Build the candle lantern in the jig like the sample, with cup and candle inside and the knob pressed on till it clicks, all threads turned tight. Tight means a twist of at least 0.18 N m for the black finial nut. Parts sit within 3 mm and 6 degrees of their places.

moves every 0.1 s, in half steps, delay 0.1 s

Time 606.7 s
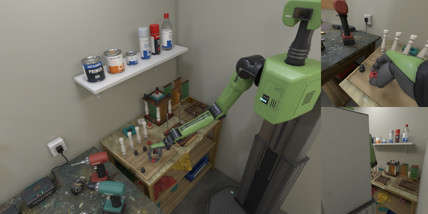C536 R474747454476587458411498546019t516530624i524563625m506566626r490538559e573678484

R473462597507498518500
R473454599507496520500
R475448599507494520500
R475444595507492520500
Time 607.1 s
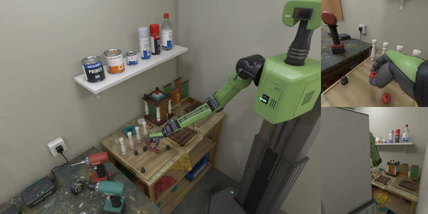C536 R469739473465586462412484544019t516530624i524563625m506566626r490538559e573673497

R481440595507490518500
R487440597507488516500
R497444598507486514500
R507452600508484510500
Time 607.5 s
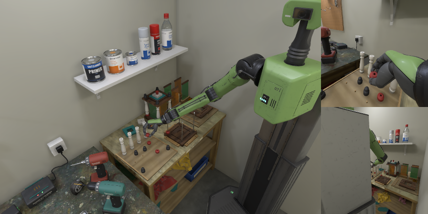C536 R464725496456582463412469536019t516530624i524563625m506566626r490538559e572660516

R521460601510482505500
R535470602510480500500
R549476598510478496500
R559478591510474494500
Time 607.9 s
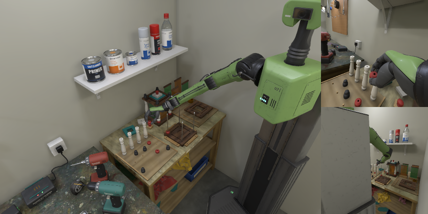C536 R469718515458583463409465523019t516530624i524563625m506566626r490538559e572649526

R570474579508466492500
R579472566505460488500
R587468554505458486500
R590466546505456486500
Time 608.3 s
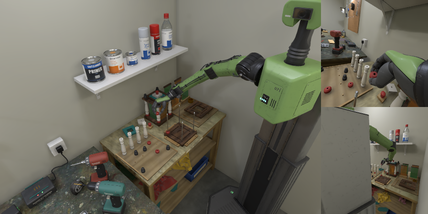C536 R484713532473588460405470499019t516530624i524563625m506566626r490538558e573635535

R594466541503456484500
R596468539503458482500
R596476539503464482500
R592484537503472482500
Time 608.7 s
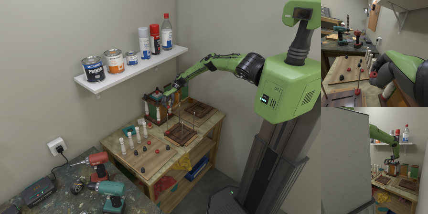C536 R504706542496591458407481468019t516530624i524563625m506566626r490538558e572624539

R575492528501482486500
R553496519502490490500
R529500511
hold
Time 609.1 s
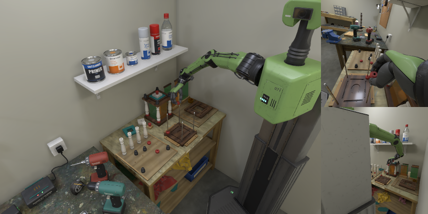C536 R520704549511591460411491455019t516530624i524563625m506566626r490538558e573620540

R502500498500500498500
hold
hold
R500500500
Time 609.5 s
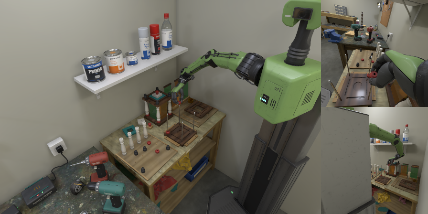C536 R521704549513591460411492455019t516530624i524563625m506566626r490538558e573620541

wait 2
R504506502502498504500
R506510504504498508500
R506510504
R502506502
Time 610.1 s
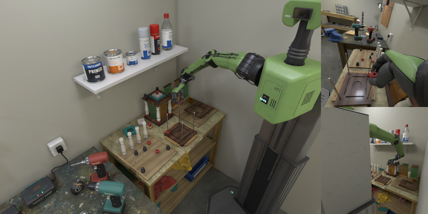C536 R522706550511592461412491454019t516530624i524563625m506566626r490538558e574621541

R500504500500502500500
R500506498500504500500
R500506498500504500500
R500506500500504500500
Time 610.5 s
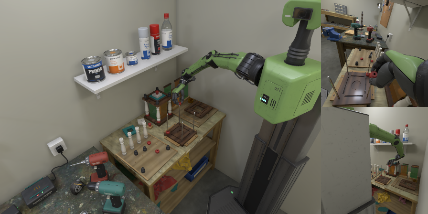C536 R522707550510592462411490455019t516530624i524563625m506566626r490538558e575621541

R500504500
R500504500500502500500
R500504500500502500500
hold
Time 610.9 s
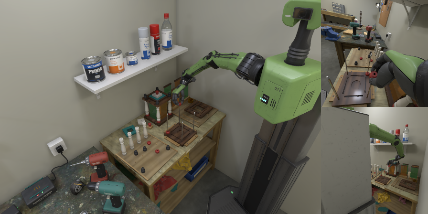C536 R522708550509592462410490457019t516530624i524563625m506566626r490538558e575622541

R500500498
hold
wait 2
R500510500500506500500
R500522500500514500500
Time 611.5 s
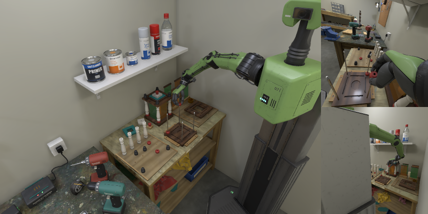C536 R522708550508592461410490457019t516530624i524563625m506566626r490538558e576622541

R502540500500522500500
R502552500500530500500
R502562500500536500500
R502566500500538500500
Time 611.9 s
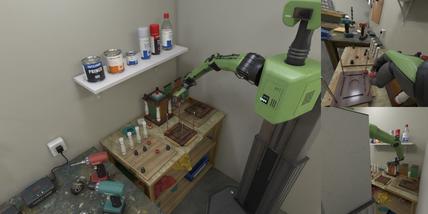C536 R522717550501592460404491475018t516531624i524562625m506566626r490538558e581629540

R502568500502538500500
R502568500502538500500
R502570500500538500500
R502570500500540500500
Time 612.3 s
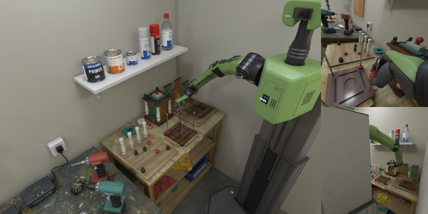C536 R522730549492592461400491499018t516531624i524562625m506566626r490538558e586637537

R500572500500538500500
R500572500502538500500
R502568500502534500500
R502558500500528500500
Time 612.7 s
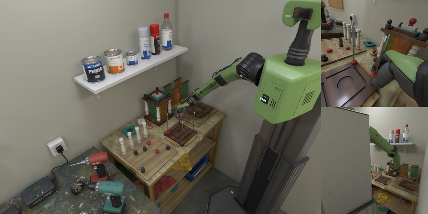C536 R522745549481592465404491527018t516531624i524562625m506566626r490538558e589650529

R500542500500520500500
R500528500500514500500
R500514500
hold
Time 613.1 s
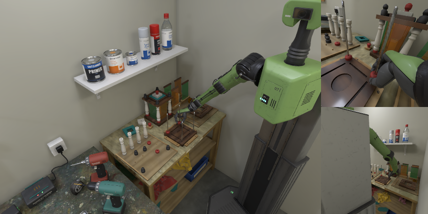C536 R522755549476592468410491543018t516531624i524562625m506566626r490538558e586659521

hold
R500500500t500508498i499496499m500497499
Rt500503500i500499500m500499500
Rt500499500i500501500m500501500
Rt500498500i500502500m500502500
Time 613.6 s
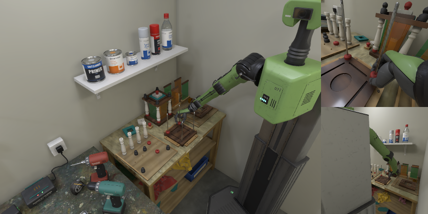C536 R522755549476592469410491543019t516531624i523563625m506566626r490538558e586659521

Rt500497500i500503500m500503500
Rt500496500i500504500m500504500
Rt500494500i500506500m500505499r500501504
Rt500494500i500506500r500501505
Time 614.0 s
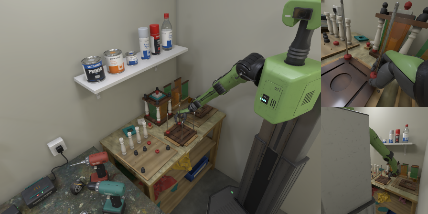C536 R522755550476592469410491543025t516528624i524566625m506569626r490538558e586659521

Rm500502499
Rr500501504
Rr500501503
hold
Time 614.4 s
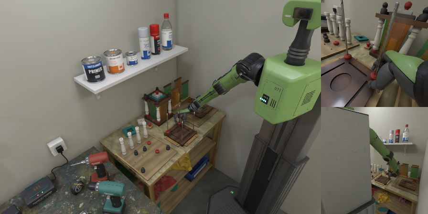C536 R522755550476592469410491543035t515522624i524572625m506573625r490539564e586659521

hold
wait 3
R502486504500496500500t500497500i500503500m500503500
R506472510500490498500
R509460514500486498500
